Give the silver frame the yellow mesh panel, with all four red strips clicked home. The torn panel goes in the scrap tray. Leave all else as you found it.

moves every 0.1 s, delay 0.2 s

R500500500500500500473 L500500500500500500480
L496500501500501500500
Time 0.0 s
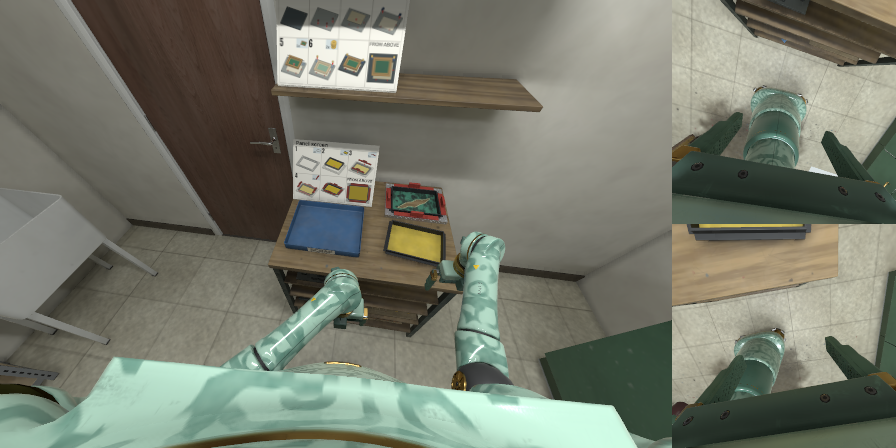C551 R585666322500600500600500493105e561611254 L504673299499600499600501493109e451614250

R500499500500500500466 L491499504500502500475
L481500510500505500500
R500499500500500500473 L470500516500508500480
L460500521500510500500
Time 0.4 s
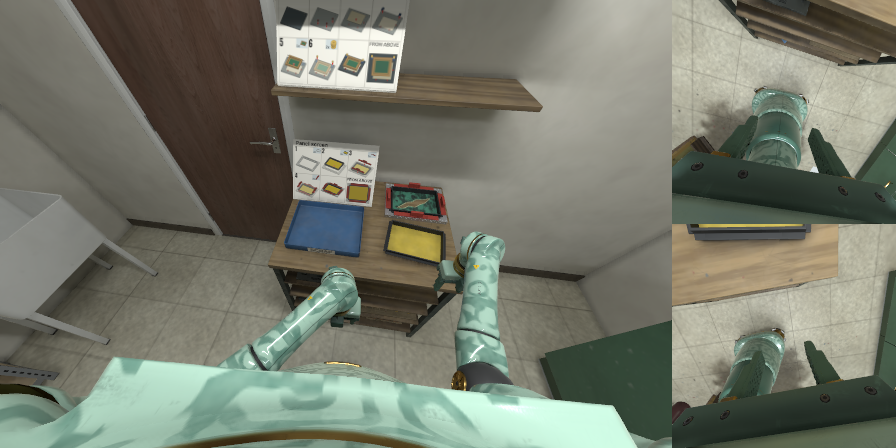C551 R585666322499600500600500493041e561611254 L498673302499600499599501487057e448614251

R499500500500500500472 L454500525500512500480
L451500526500513500500
L451499526500513500500
L451499526500512500500
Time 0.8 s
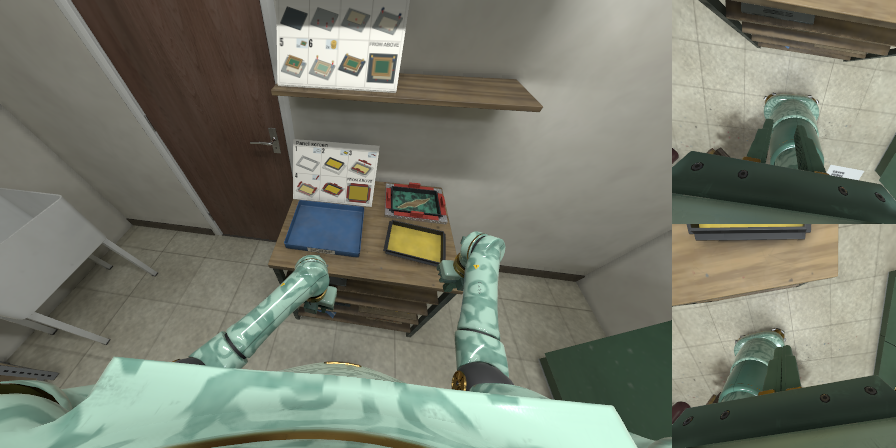C551 R585666322499600500600501493000e561611254 L479673312500600500595500470031e435613256

L451500526500512500500
L451500525500513500500
L451500525501513500500
L452500525501512500500
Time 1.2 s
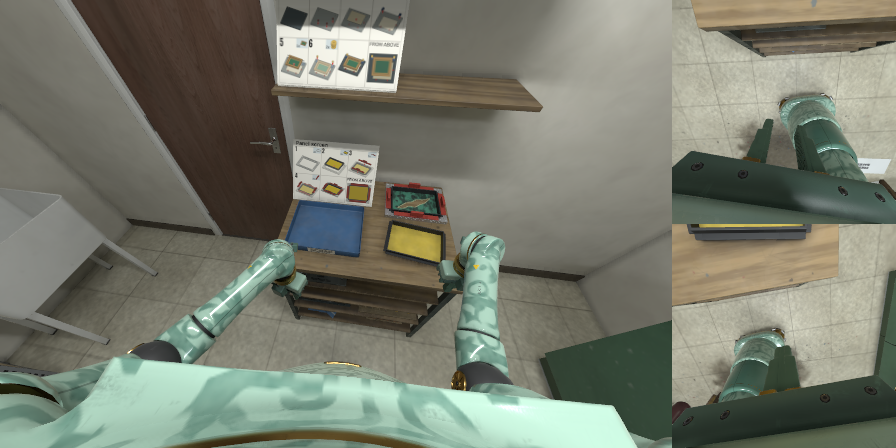C551 R585666322499600500600501493000e561611254 L458673323500600499588500453031e421609262

L452499526500512500500
L457501523500511500500
L465505519500509500500
L476507513501506500500
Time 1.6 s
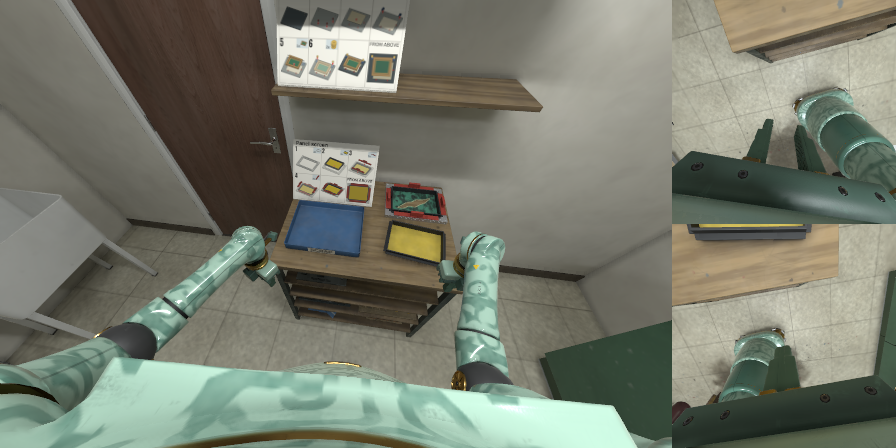C551 R585666322499600500600501493000e561611254 L440673332500600499580500440031e411603267

L486508507501504500500
L494506502
hold
hold
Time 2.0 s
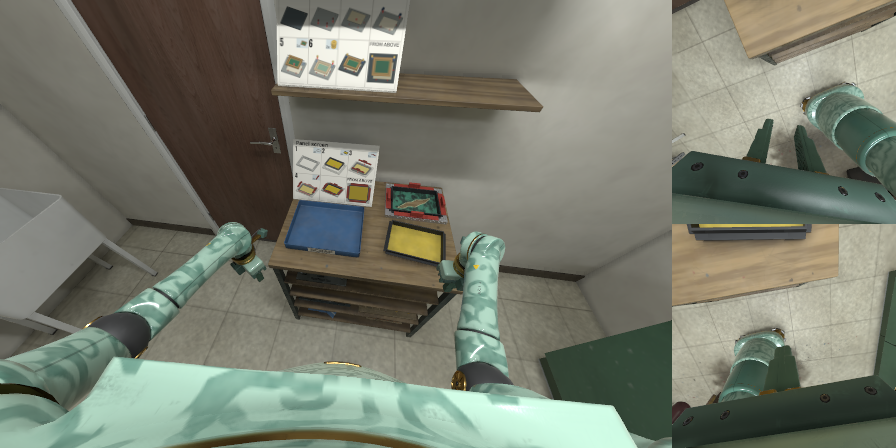C551 R585666322499600500600501493000e561611254 L433676336500600500576500435031e410601270

hold
L500500500
R502500499500499499500
R509501498500496494500
R520503496499490487500e508503492
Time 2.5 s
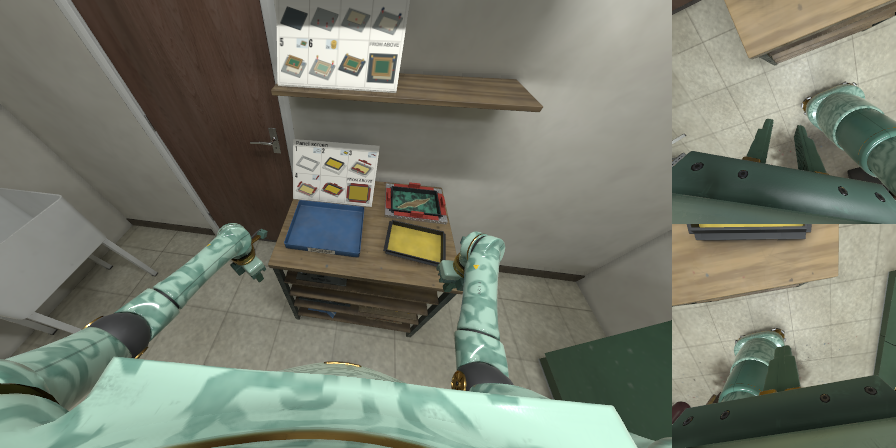C551 R586666322500600500600500494000e561611254 L433676336500600500576500435031e410601270

R531503495498482479500e515504486
R540501495497474471500e519505480
R542498499497467465500e522504475
R537494503495459461500e526503470
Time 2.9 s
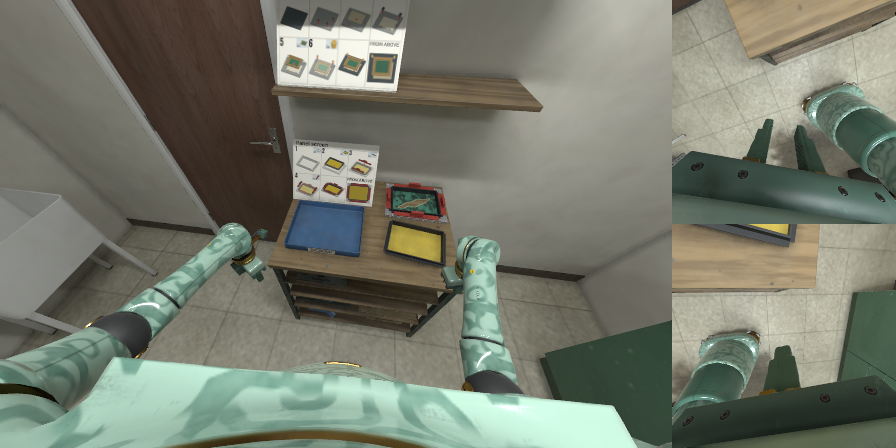C551 R600667320535594503591465524000e566613249 L433676336500600500576500435031e410601270

R525492508493452459500e529501468
R506492516493446459500e530499468
R483494525493444463500e530496476
R462496532494444467500e528494487
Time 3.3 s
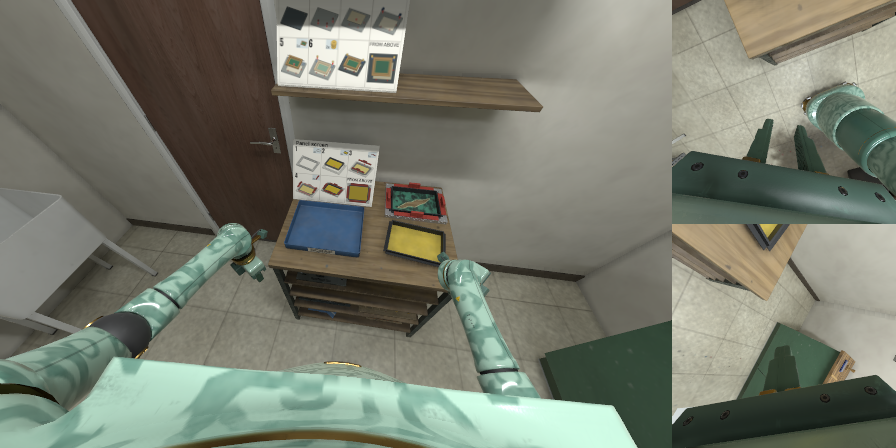C551 R608664324568567530533435568000e578614237 L433676336500600500576500435031e410601270

R450500533496447471500e525493498
R444506527496450474500e523492503
R445512515495454478500e521492504
R452515503495461482500e519492503
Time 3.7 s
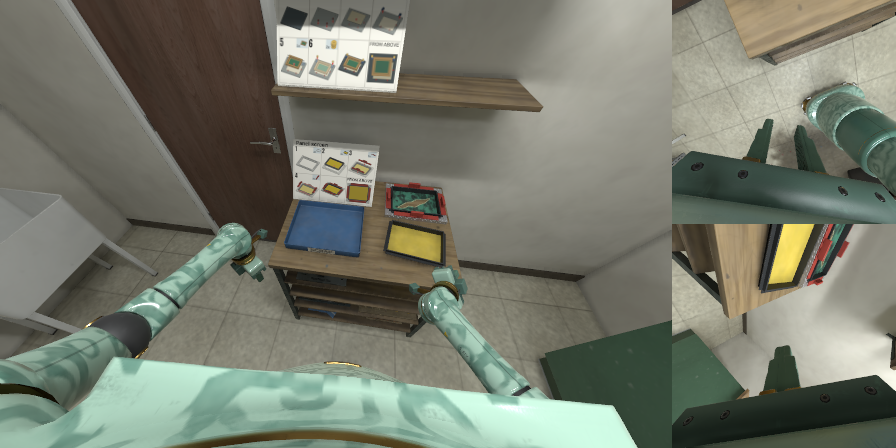C551 R589664337550542575448445565000e588611235 L433676336500600500576500435031e410601270

R461517495495468486500e516493503
R473515493496476490500e512494502
R484510494497485494500e508496501
R493504497499493497500
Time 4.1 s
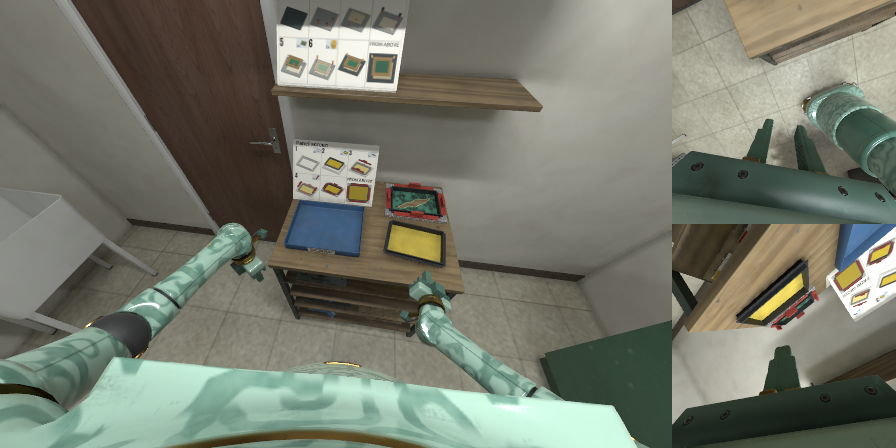C551 R572671336520540590414464535000e594608236 L433676336500600500576500435031e410601270

hold
hold
hold
hold
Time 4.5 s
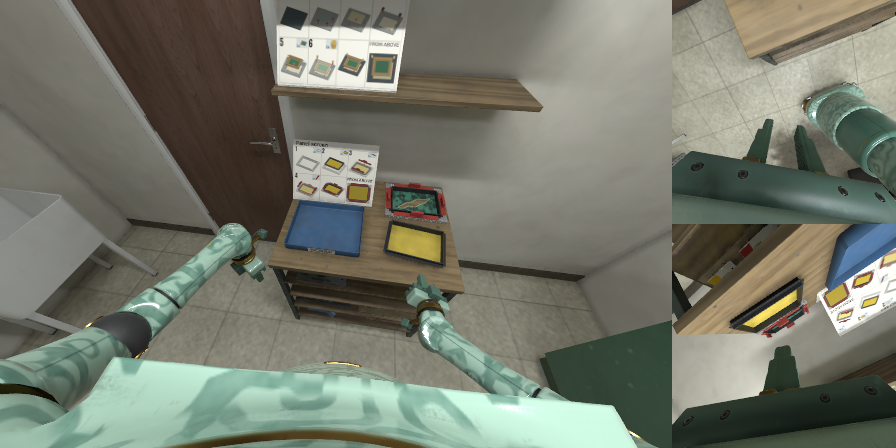C551 R571672335515540590411467530000e595608236 L433676336500600500576500435031e410601270

R499499501
R492497503500496499500
R476492508502489498500
R456486514505481495500
R436481516507472492500
R418477513508464489500
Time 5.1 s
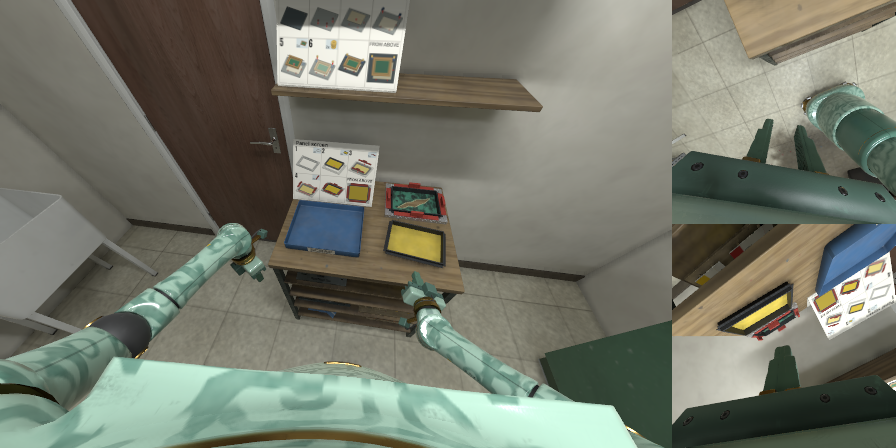C551 R560669339503536593406469515000e594608239 L433676336500600500576500435031e410601270

R405476505510457485500
R397478492512452481500e490498525
R398485477513448476500e489497527
R406494464514446471500e490494530
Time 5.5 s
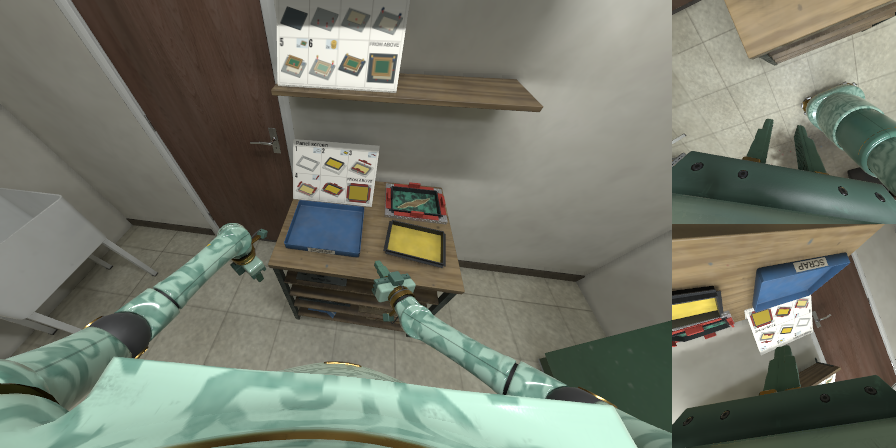C551 R517658339449528581415497448000e590608248 L433676336500600500576500435031e410601270

R424505456516447466500e491492533
R445516455517450462500e491489534
R467524460518453459500
R489527471520458458500e491486533
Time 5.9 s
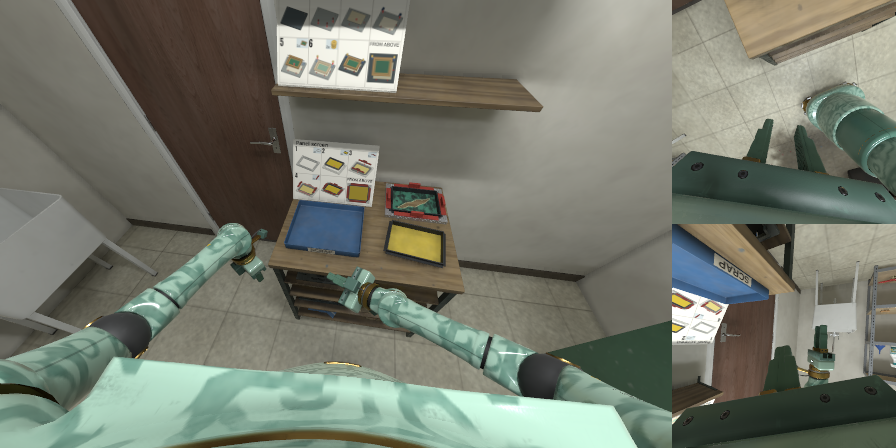C551 R489661324422544544472539412000e585606260 L433676336500600500576500435031e410601270

R505526484520463459500e491485530
R516522498520470462500e491486527
R521515507519476467500e492487523
R521508512517482472500e494489518
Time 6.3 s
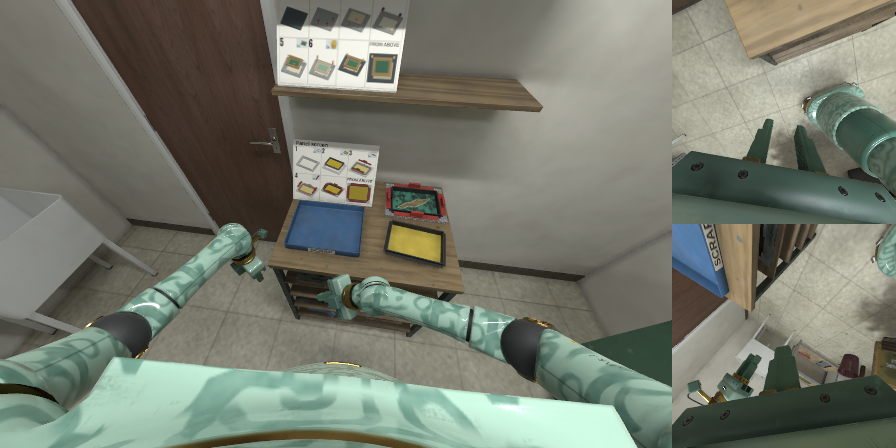C551 R489672316440576525546558433000e581600271 L433676336500600500576500435031e410601270

R517503513514488479500e494492513
R511501510509493486500
R506500505504497493500
hold
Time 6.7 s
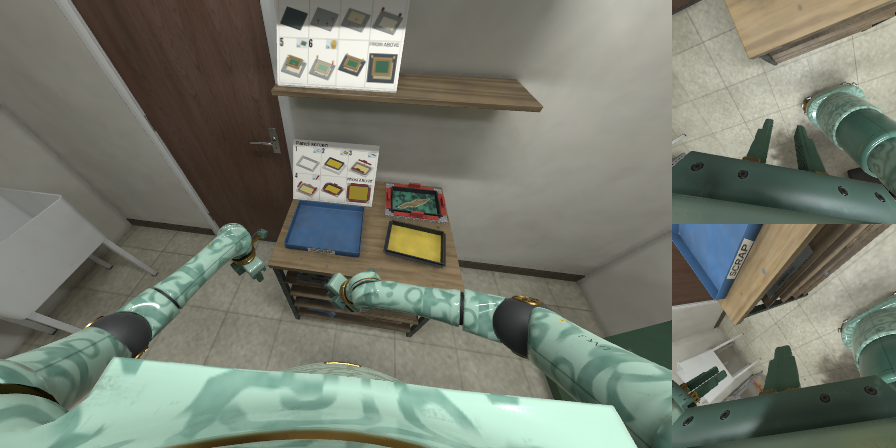C551 R496674321460586532574550456000e579597277 L433676336500600500576500435031e410601270

hold
R500499500500500500500
hold
L500499500
Re502503501 Le497502501
hold
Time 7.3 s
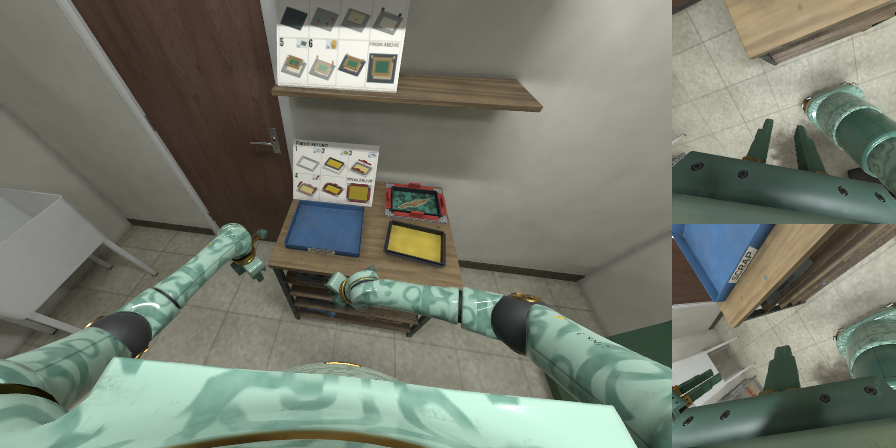C551 R497674322462587532576549457000e579597277 L433676336500600500576500435031e410601270

Re504506502 Le496507500
Re504507502 Le496508499
Re505508502 Le496510499
R500498500e504507503 Le496509500
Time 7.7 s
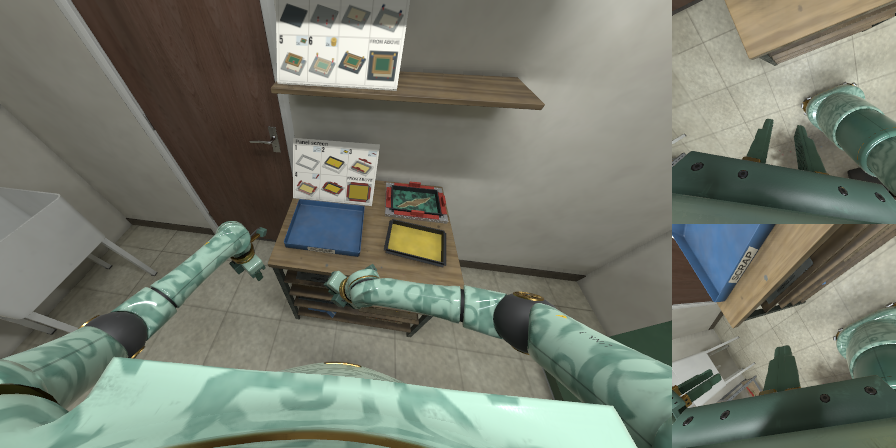C551 R497670322462587533576549457000e580595278 L433672336500600500576500435031e409600270

Re505509503 L500499499e496510500
Re505510503 Le495511500
Re505511503 Le495512501
Re505511504 Le495513501
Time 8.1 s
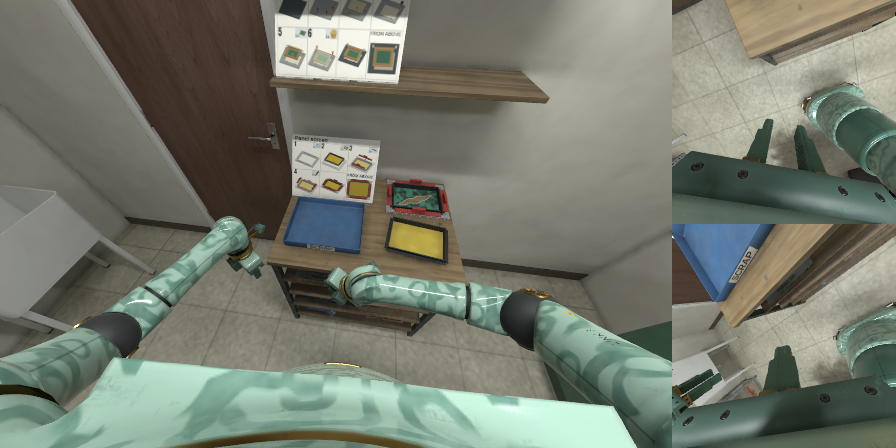C551 R497666321462587533576549457000e582594279 L433668335500600500576500435031e407600269

Re505512504 Le495513501
Re505513504 Le494514502
Re505514505 Le494515502
Re505514506 Le494516503
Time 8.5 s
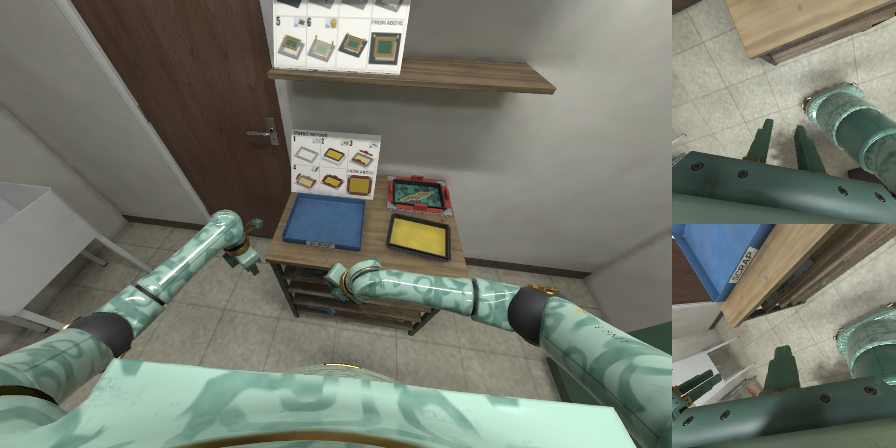C551 R497658321462587532576549457000e584591280 L433660335500600500576500435031e404597269

Re505514506 Le494516503
R499499500e504515506 Le494516504
Re504515506 Le493515504
Re504514507 Le493515505
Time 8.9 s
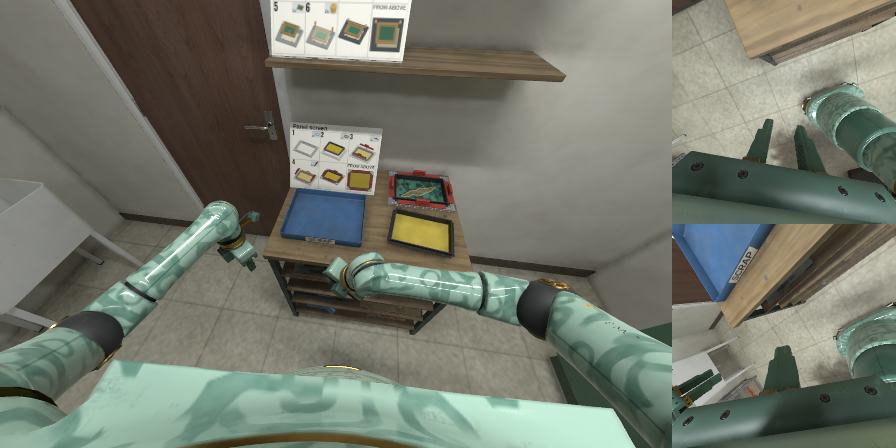C551 R497650320462587533576549457000e586590281 L433652334500600500576500435031e401597269

Re504514507 Le493515505
Re503515507 Le493514506
Re503515507 L500499499e493513506
Re502514508 Le493513507
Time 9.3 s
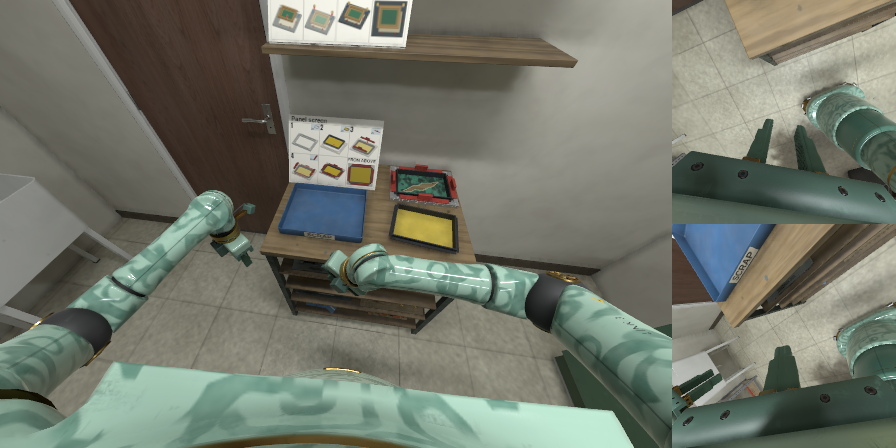C551 R497640319462587533576549457000e588587283 L433643333500600500576500435031e398594270

Re502514508 Le493512507
Re502514508 Le493511508
Re501513509 Le492510508
Re501513509 Le492510509
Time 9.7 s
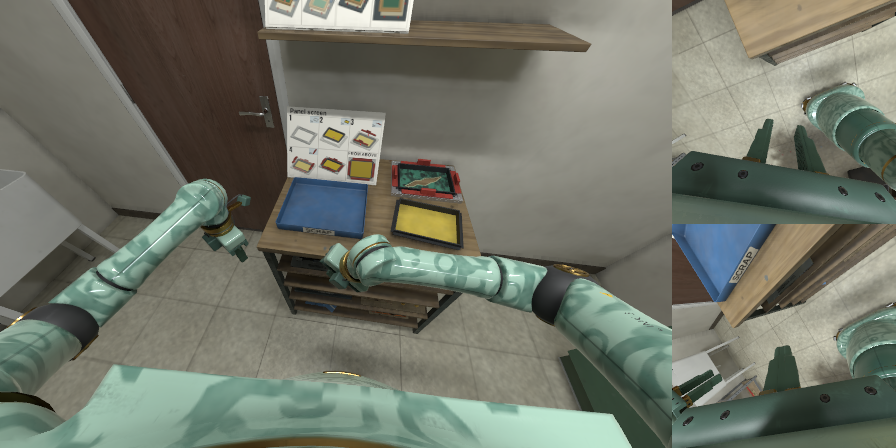C551 R497630317462587533576549457000e589583285 L433632331500600500576500435031e395589271

Re501513509 L499500500e492509509
Re500513510 Le492508509
Re500512510 Le492508509
Re500512511 Le492507510
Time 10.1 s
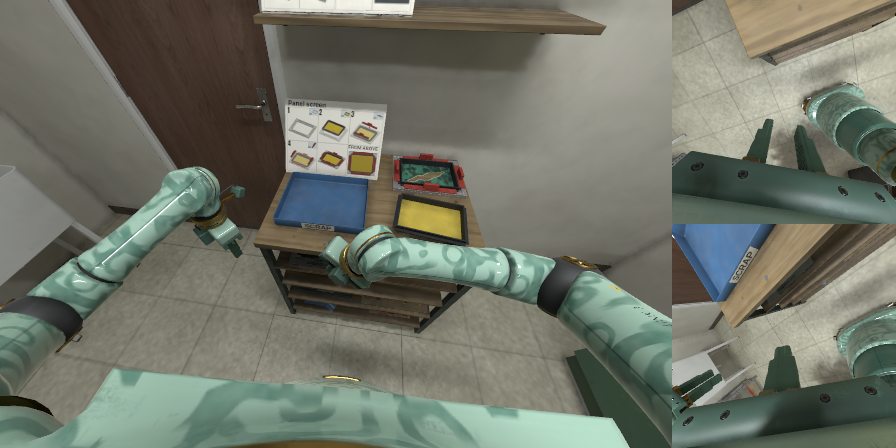C551 R497621316462587533576549457000e589580287 L433623329500600501576500435031e391584272

Re499512511 Le492507510
Re499512511 L500500499e492506510
Re499511512 Le492506510
Re499511513 Le492506510
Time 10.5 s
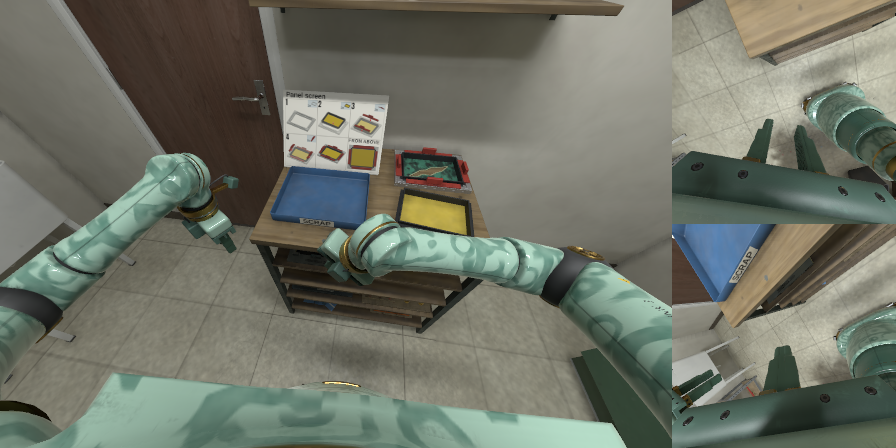C551 R496613313462587533576549457000e589577289 L432615327500600501576500435031e387579274

Re498510513 Le493506511
Re498510513 Le493505510
Re498508512 L500500500e494504509
Re498506511 Le495504508
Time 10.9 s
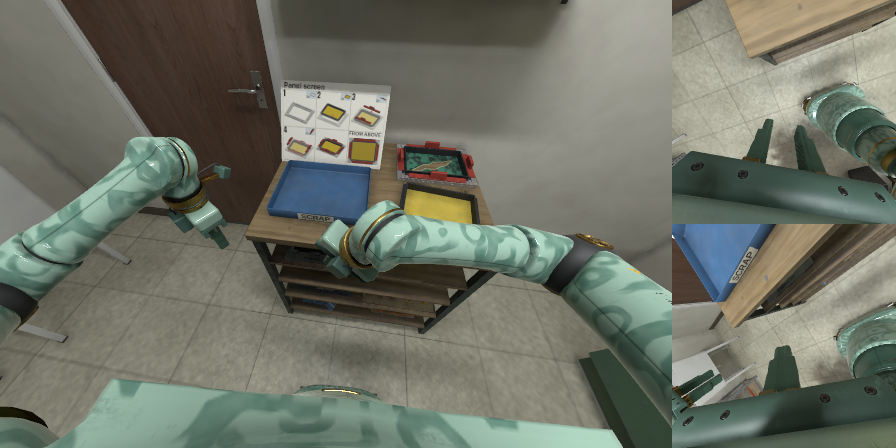C551 R496604310462587533576549457000e588572292 L432606324500600501576500435031e383572275

Re498505510 L500500499e496504507
R500501500e498505508 L500501499e497503506
Re499504507 Le497503505
Re499504507 Le498502505
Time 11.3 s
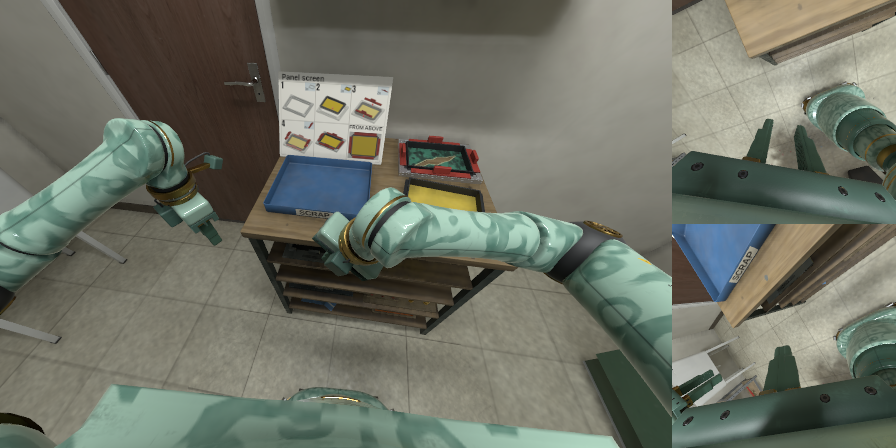C551 R496597308462587533576549457000e587567293 L432599322500600500576500435031e381566275

hold
Re499502505 Le499502504
hold
Re499503504 Le499502503
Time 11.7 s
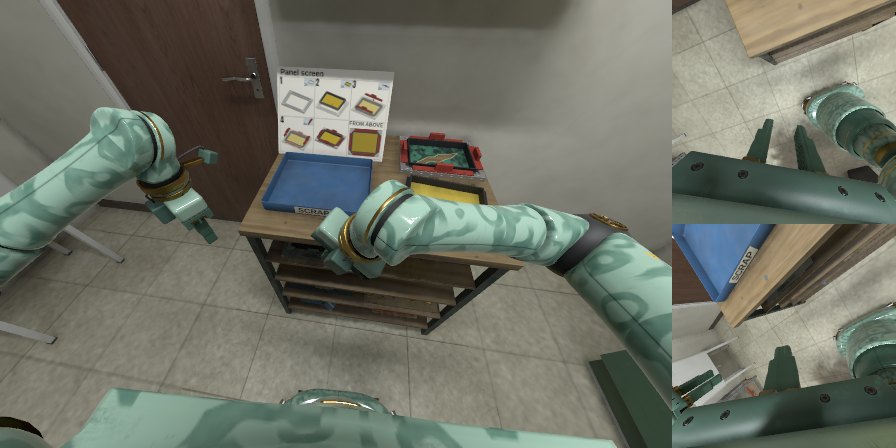C551 R496594307462587533576549457000e587565294 L432596321500600501576500435031e380564275

R500500500 L500500500
hold
hold
hold
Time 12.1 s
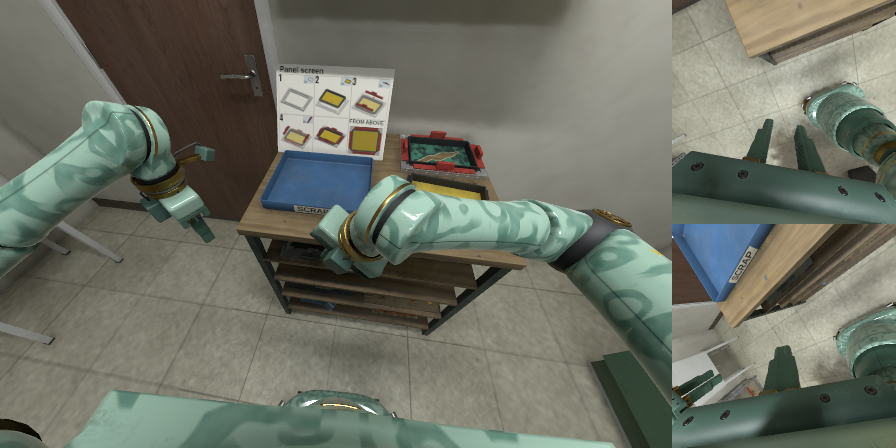C551 R496592306462587533576549457000e587564295 L432594320500600500576500435031e380562275

hold
R496500503 L500500503
R491500508 L499500507
R484500516500501501500 L499500514e504495509
R477500524499502502500 L498500521500499501500e507496512
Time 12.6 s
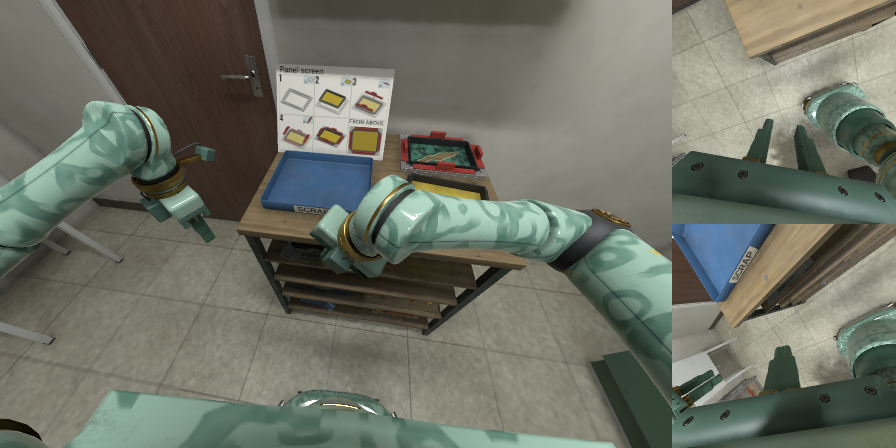C551 R494592308462587532576549457000e585564295 L432594321500600500576500435031e380563276

R470499531499503503500 L497499529500498501500e511498516
R466499534499503503500 L497500533500498500500e513497517
R464500535499503503500 L497501533
R464499536499503503500 L498502531500499500500
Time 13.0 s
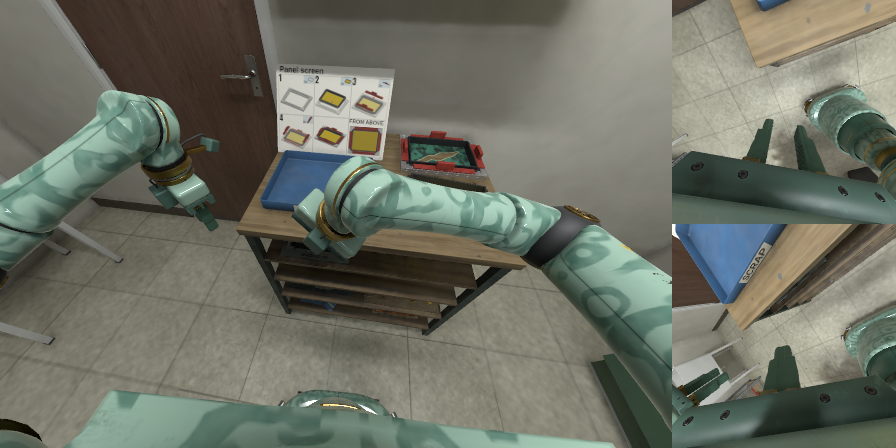C551 R484592318461586532573550454000e573564298 L431594331500600499577500436031e384561282

R465499535499503503500 L499506524500499500500
R466499534500503503500 L499508518501499500500
R471502527500503503500 L499507510
R478505521 L500505504
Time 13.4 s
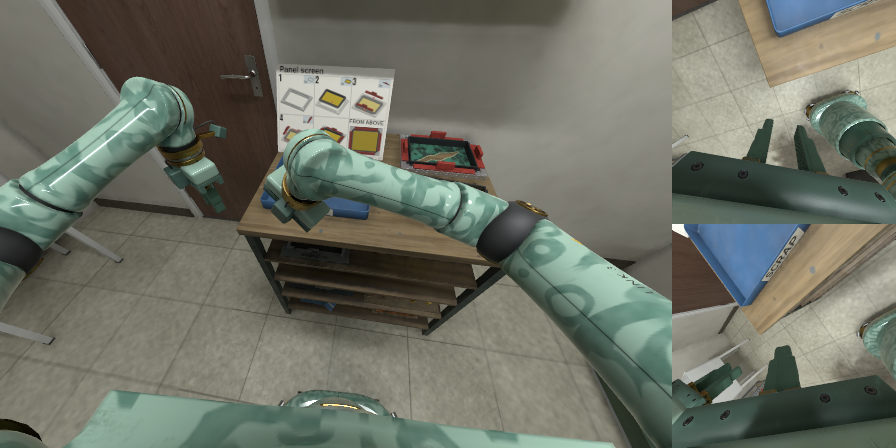C551 R467592335459586532569552449000e557563299 L430597343500600499578499438031e390562287

R487507513
R494507506501501501500 L500501499
R498504502
hold
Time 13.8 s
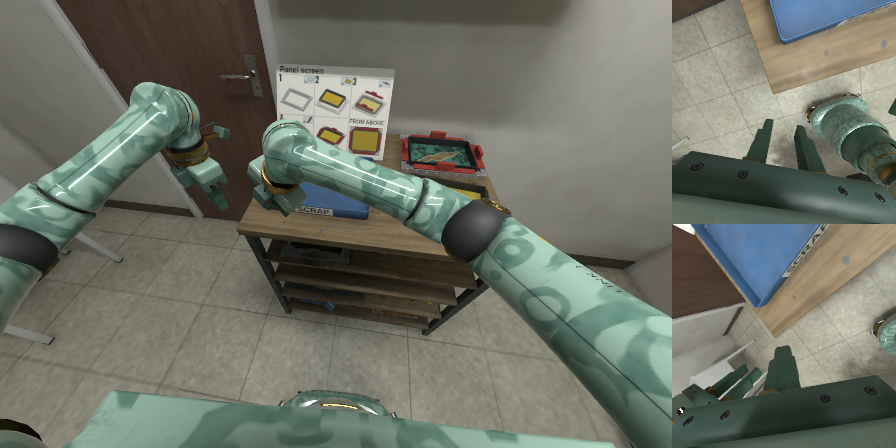C551 R460594341459585532568552448000e550563298 L430598345500600499578499438031e391564288

hold
hold
B500499500
B501495501
B502489502
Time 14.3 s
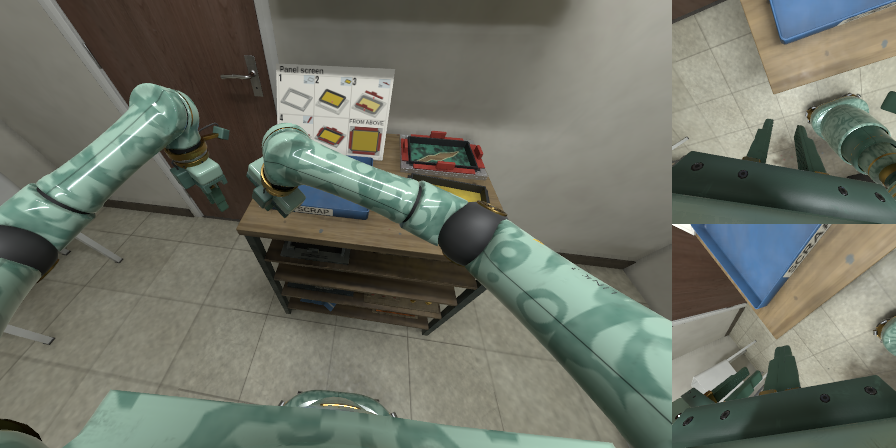C551 R460595341458585533567553448000e550564298 L429598344500600499578500438031e391564287

B504482504
B505476505
B506471506
B507465507
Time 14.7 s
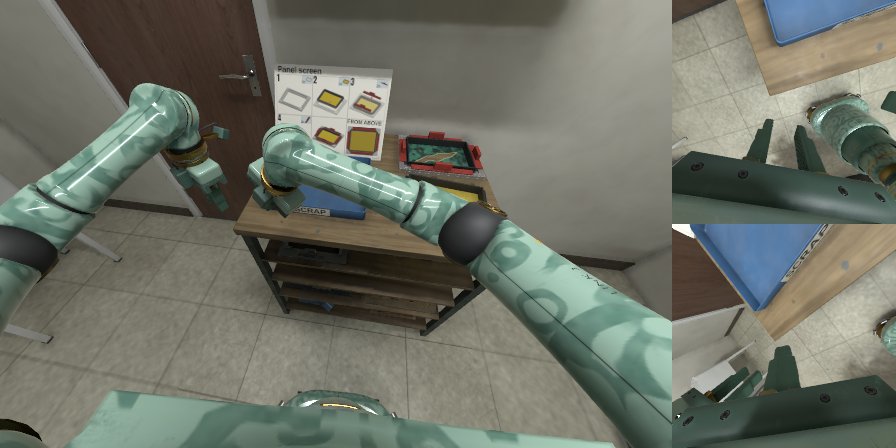C551 R460595341459585533567553448000e550564298 L429598344500600499578500438031e391564287

B508459508
B509455509
B510450510
B511445512
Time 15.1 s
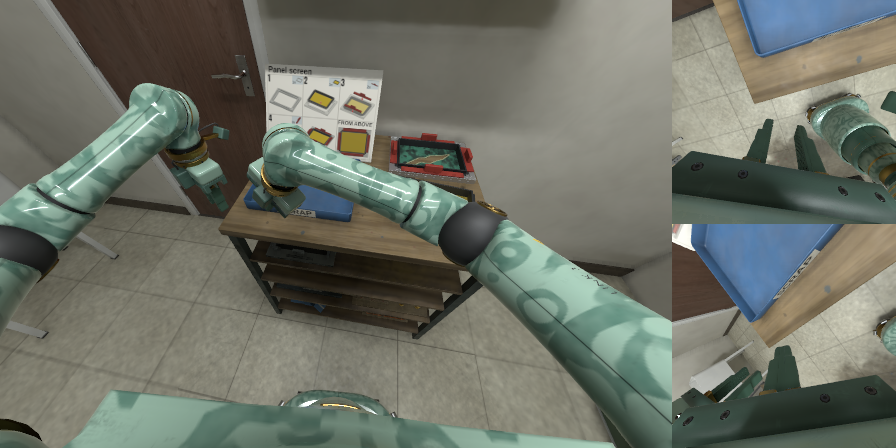C551 R460595341459585533567553448000e552564299 L429598344500600499578500438031e393564287

B512441513
B513438513
B514435513
B515431514
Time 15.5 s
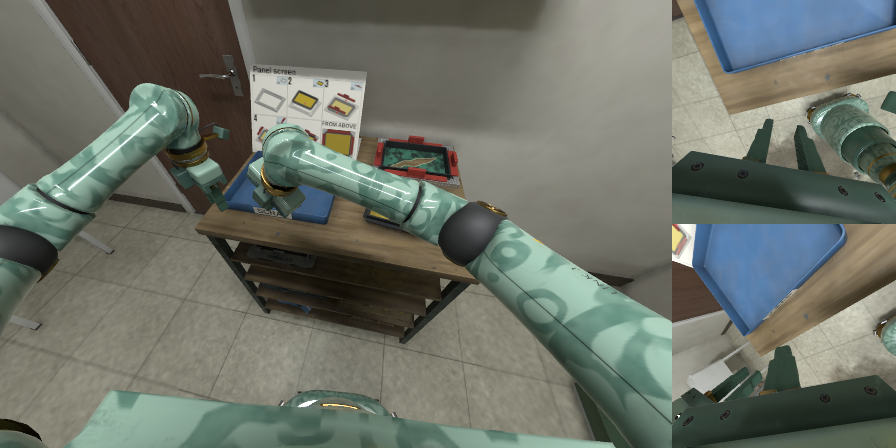C551 R460595341458585533567553448000e553564299 L429598344500600499578500438031e394564288

B514430514
B515428514
B515427515
B515427515
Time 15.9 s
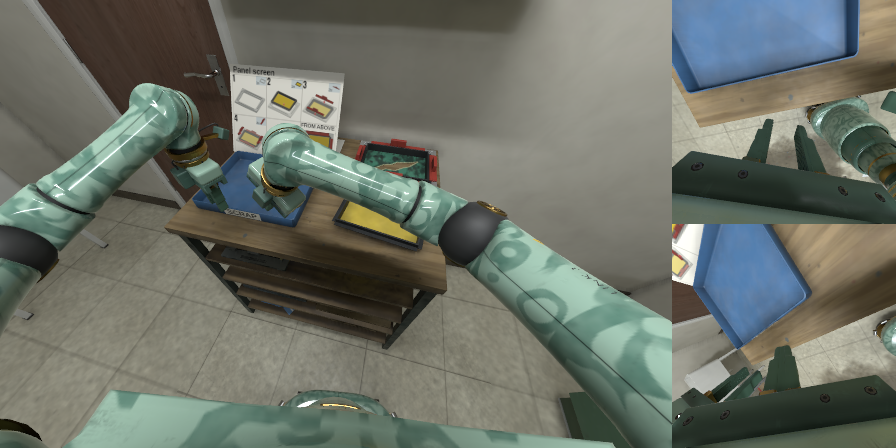C551 R460595341459585533567553448000e550564298 L429598345500600499578500438031e391564288

B515426515
B516427515
B515428515
B515429515
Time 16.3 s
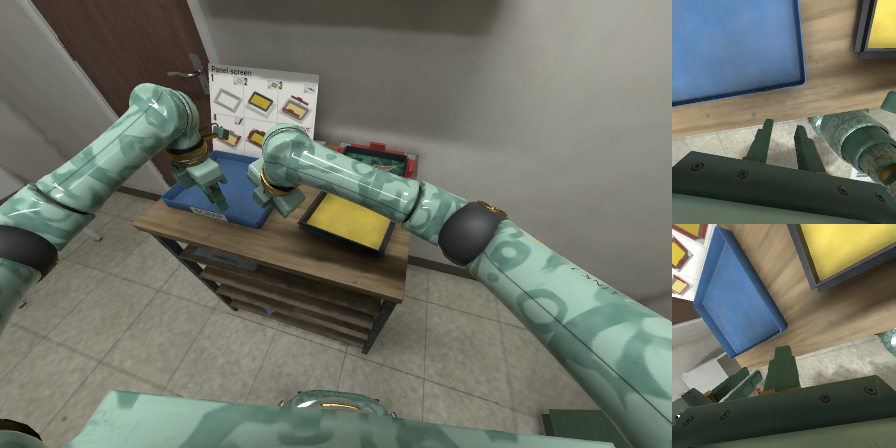C551 R460595341458585533567553448000e549564298 L429598345500600499578500438031e390564288

B515431514
B514433513
B513437513
B512440512
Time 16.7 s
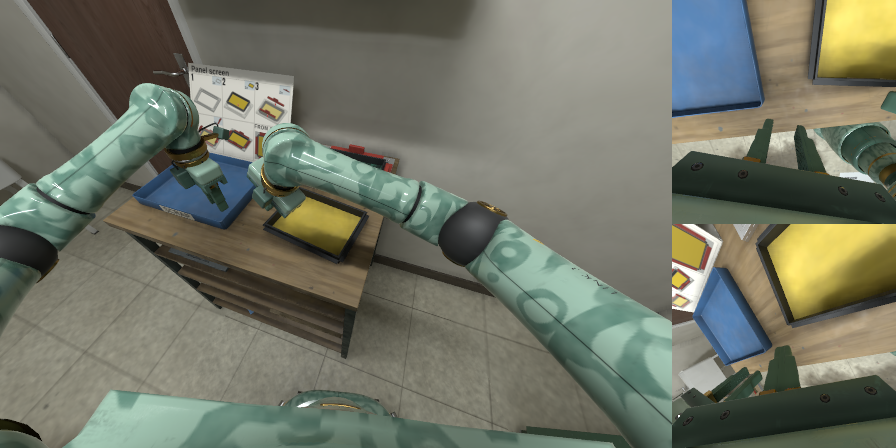C551 R460595341458585533567553448000e553564299 L429598344500600499578500438031e394564287

B511443511
B511448511
B510453510
L499500500 B509457509
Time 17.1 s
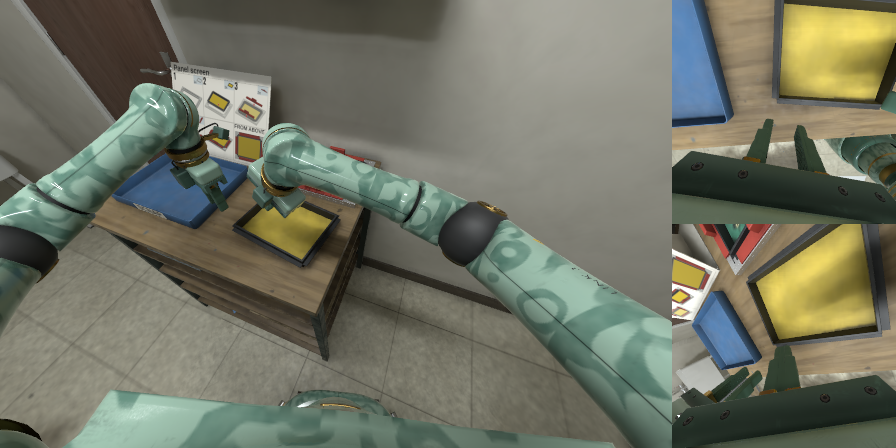C551 R460595341458585533567553448000e552564299 L429598344500600499578500438031e393564288

B507463507
B506468506
B505474505
B504480505
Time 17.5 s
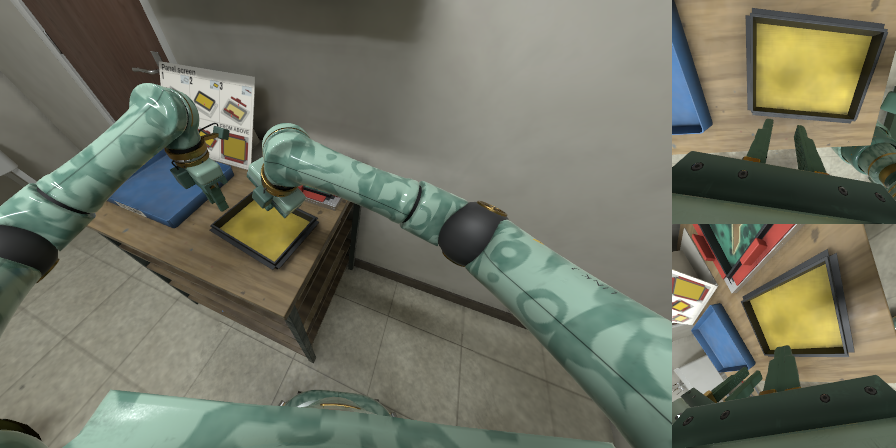C551 R460595341458585533567553448000e551564298 L429598344500600499578500438031e392564287

B503486503
B502492501
hold
hold
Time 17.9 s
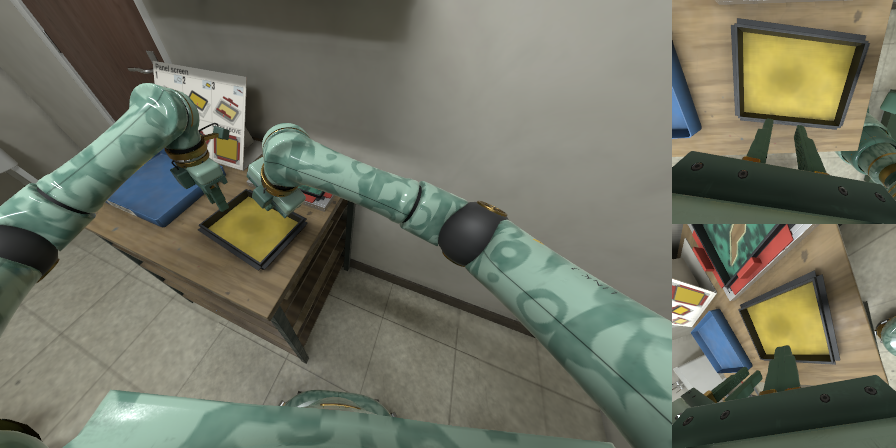C551 R460595341458585533567553448000e549564298 L429598344500600499578500438031e390564288

hold
hold
hold
hold
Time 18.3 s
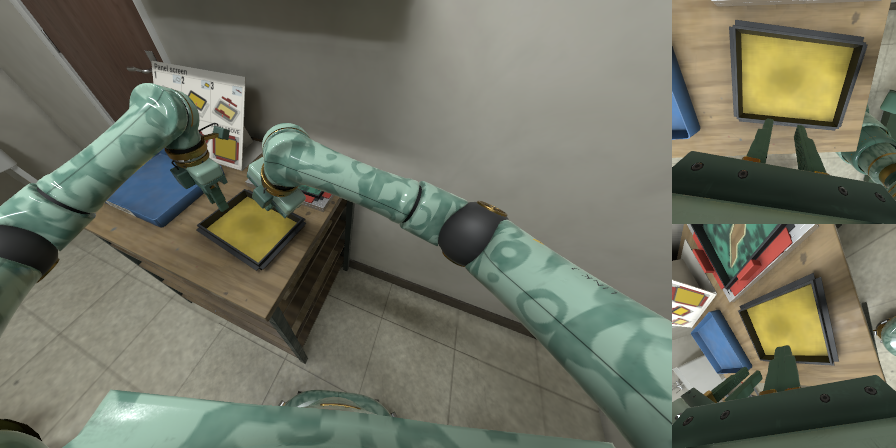C551 R460595341458585533567553448000e550564298 L430598345500600499578500438031e391564288

B502499501
B504498502
B505497502
B507497503
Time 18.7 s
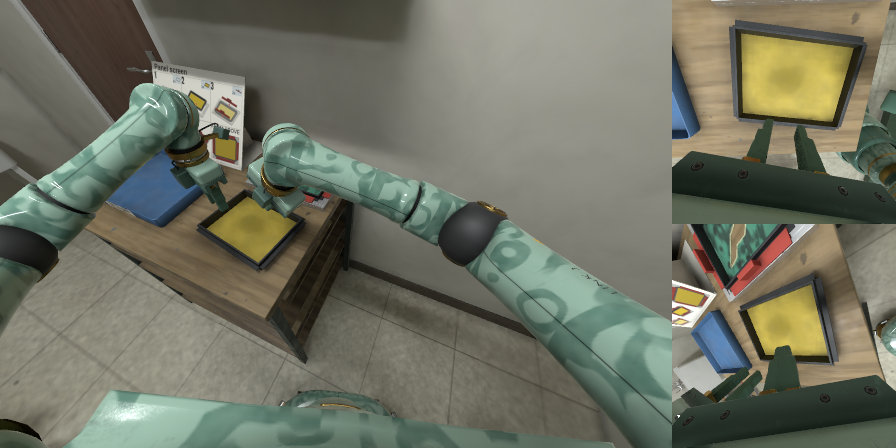C551 R460595341459585533567553448000e550564299 L430598345500600499578500438031e391564288

B509496504
B511494505
B513493506
B515493507
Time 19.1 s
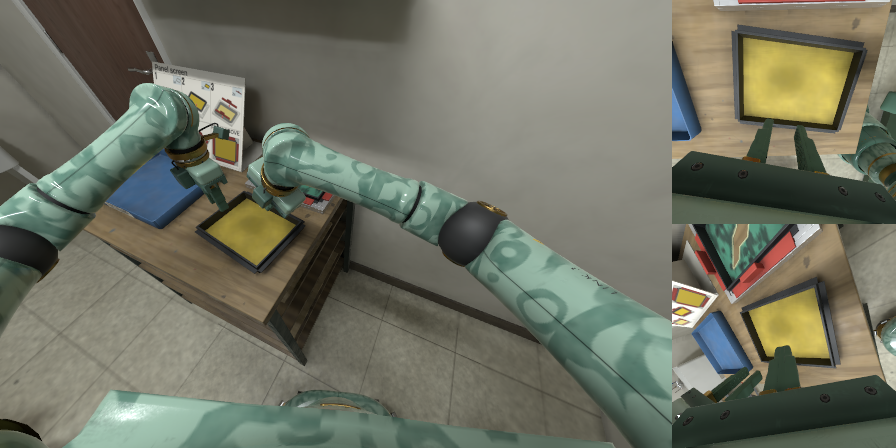C551 R460595341459585533567553448000e550564298 L430598345500600499578500438031e391564288

B516492508
B518492508
B520491509
B521490509
